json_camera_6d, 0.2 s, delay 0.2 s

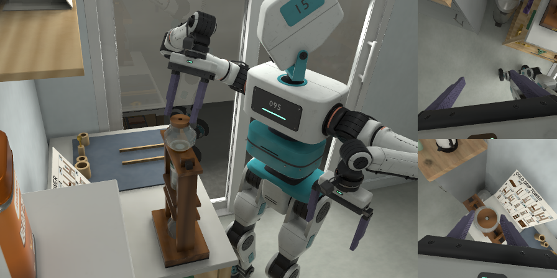R -81 -68 1093, -25 96 16, -89 -29 36, 72. L 341 255 1066, -5 84 54, -69 -42 58, 128. Base. Camera 1042, 5 -84 -54
{"right": {"position": [-0.081, -0.068, 1.093], "rotation": [-0.389, 0.048, -0.920, -0.886, -0.291, 0.360], "gripper": 0.072}, "left": {"position": [0.341, 0.255, 1.066], "rotation": [-0.718, 0.347, -0.603, -0.694, -0.422, 0.583], "gripper": 0.128}, "base": [0.000, 0.000, 0.000]}

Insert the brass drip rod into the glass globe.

{"right": {"position": [-0.078, -0.087, 1.084], "rotation": [-0.389, 0.047, -0.920, -0.887, -0.291, 0.360], "gripper": 0.072}, "left": {"position": [0.341, 0.255, 1.066], "rotation": [-0.718, 0.347, -0.603, -0.694, -0.422, 0.583], "gripper": 0.128}, "base": [0.000, 0.000, 0.000]}
